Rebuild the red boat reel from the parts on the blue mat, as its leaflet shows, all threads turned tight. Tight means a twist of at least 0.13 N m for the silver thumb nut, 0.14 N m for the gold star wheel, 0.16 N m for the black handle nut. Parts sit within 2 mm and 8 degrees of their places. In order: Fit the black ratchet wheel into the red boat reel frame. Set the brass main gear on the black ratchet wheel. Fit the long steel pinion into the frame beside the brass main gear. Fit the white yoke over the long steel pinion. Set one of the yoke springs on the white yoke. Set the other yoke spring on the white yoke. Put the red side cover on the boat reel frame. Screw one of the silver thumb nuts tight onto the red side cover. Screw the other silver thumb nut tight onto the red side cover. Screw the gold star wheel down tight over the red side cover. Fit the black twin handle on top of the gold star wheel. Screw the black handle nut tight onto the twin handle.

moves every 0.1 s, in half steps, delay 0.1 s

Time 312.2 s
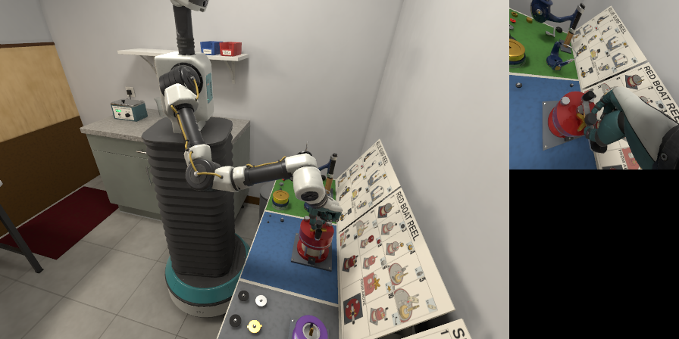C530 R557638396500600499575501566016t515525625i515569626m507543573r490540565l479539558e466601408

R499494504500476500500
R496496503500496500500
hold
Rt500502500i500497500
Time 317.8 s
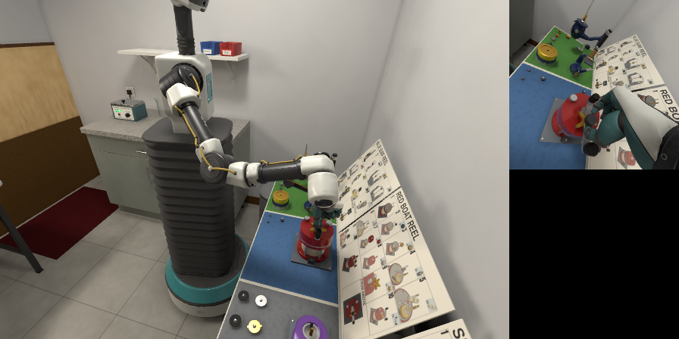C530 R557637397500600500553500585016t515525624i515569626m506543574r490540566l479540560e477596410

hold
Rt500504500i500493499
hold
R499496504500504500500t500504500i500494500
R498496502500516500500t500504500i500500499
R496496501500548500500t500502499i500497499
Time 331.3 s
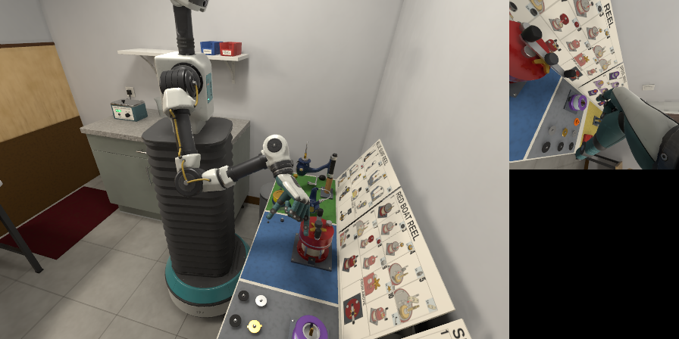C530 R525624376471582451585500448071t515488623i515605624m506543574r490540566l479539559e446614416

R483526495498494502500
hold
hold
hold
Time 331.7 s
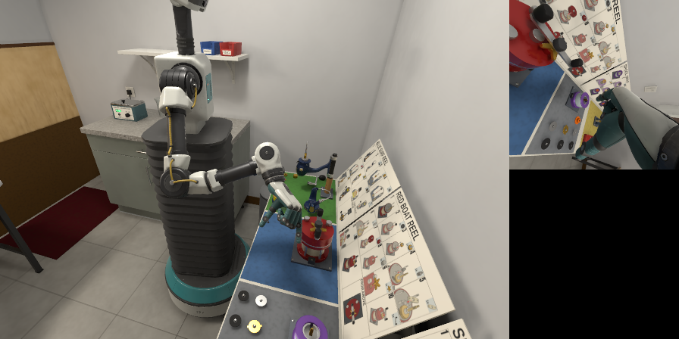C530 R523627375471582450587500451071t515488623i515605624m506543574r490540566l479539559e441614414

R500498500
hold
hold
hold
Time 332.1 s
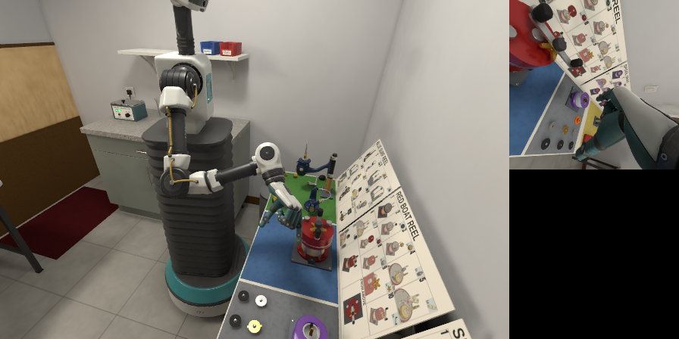C530 R523627375471582450587500450071t515488623i515605624m506543574r490540566l479539559e441613414

hold
hold
hold
hold
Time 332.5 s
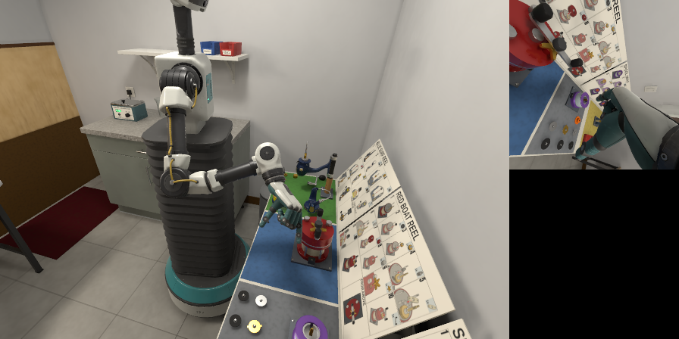C530 R523627375471582450587500450071t515488623i515605624m506543574r490540566l479539559e441613414

hold
hold
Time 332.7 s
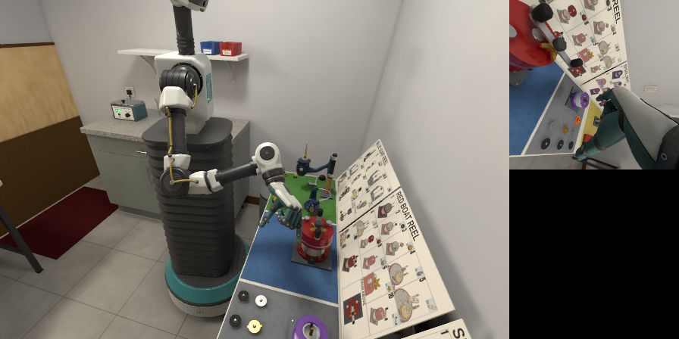C530 R523627375471582450587500450071t515488623i515605624m506543574r490540566l479539559e441613414

hold
hold
hold
hold
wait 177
done
